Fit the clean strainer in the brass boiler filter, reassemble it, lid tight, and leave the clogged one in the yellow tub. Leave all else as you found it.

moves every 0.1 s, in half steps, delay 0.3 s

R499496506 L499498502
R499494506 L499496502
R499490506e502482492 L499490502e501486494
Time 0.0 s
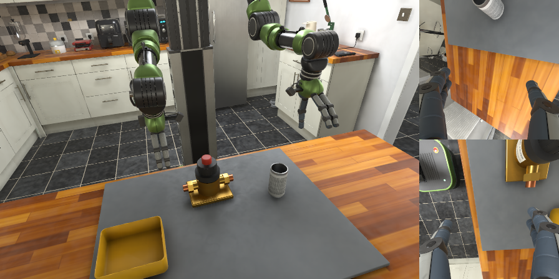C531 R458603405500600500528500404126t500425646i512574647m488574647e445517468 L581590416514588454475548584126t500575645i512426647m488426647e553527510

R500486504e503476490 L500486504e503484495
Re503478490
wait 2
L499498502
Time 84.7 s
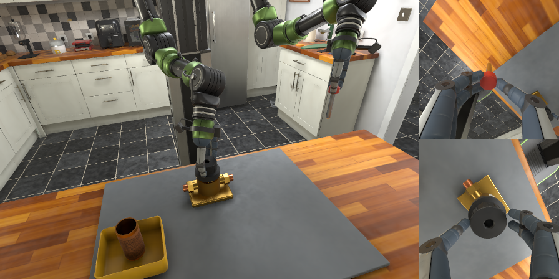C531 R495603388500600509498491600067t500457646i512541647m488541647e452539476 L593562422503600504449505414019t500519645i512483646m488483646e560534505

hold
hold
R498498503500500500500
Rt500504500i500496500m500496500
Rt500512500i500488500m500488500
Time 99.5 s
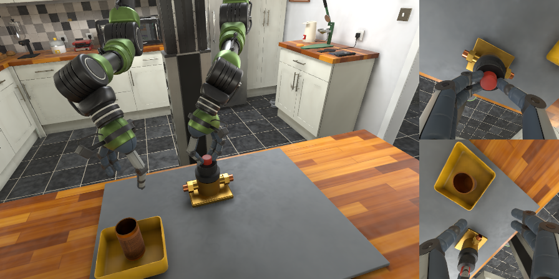C531 R448587357493600504415492553077t500453645i512546646m488546646e433525451 L495598388500600502420501440021t500521645i512482646m488482646e522517480

L512432507t500512500i500488500m500487500
L526416511t500519500i500480500m500480500
L556430519t500518500i500481500m500481500
L584454527
L603478531498500499500i500494500m500494500
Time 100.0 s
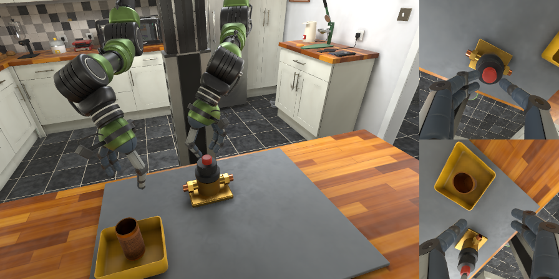C531 R448587357493600504415492553077t500453645i512546646m488546646e433525451 L496588389500600502419501441046t500533645i512470646m488470646e524522484

L610486530
L610490530
L604490529
L584492527
L562494521
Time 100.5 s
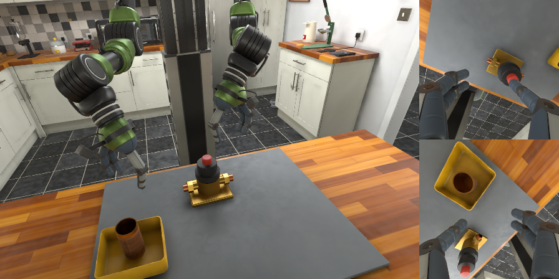C531 R448587357493600504415492553077t500453645i512546646m488546646e433525451 L518581394500600501419501441069t500544645i512458646m488458646e533529491

L537496512
hold
hold
hold
hold
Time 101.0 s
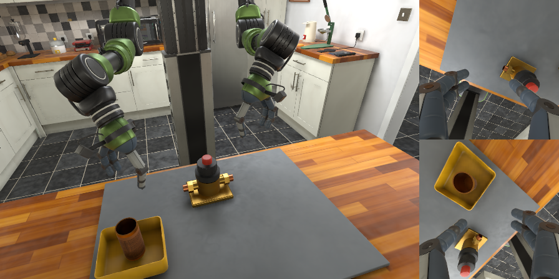C531 R448587357493600504415492553077t500453645i512546646m488546646e433525451 L531580398500600501419501441069t500544645i512457646m488457646e538531494

hold
hold
hold
hold
hold
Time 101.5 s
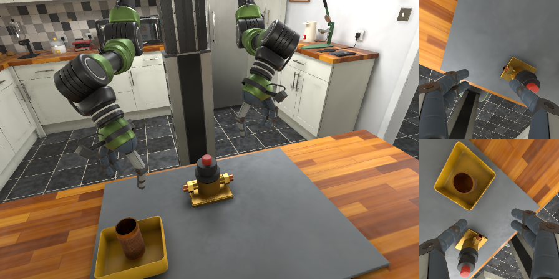C531 R448587357493600504415492553077t500453645i512546646m488546646e433525451 L530580398501600501419501441069t500544645i512457646m488457646e538531494

hold
hold
hold
hold
hold
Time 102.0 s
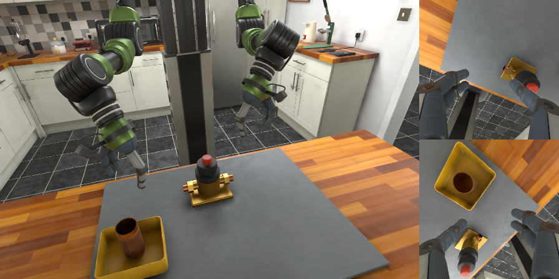C531 R448587357493600504415492553077t500453645i512546646m488546646e433525451 L530580398501600501419501441069t500544645i512457646m488457646e538531494

done
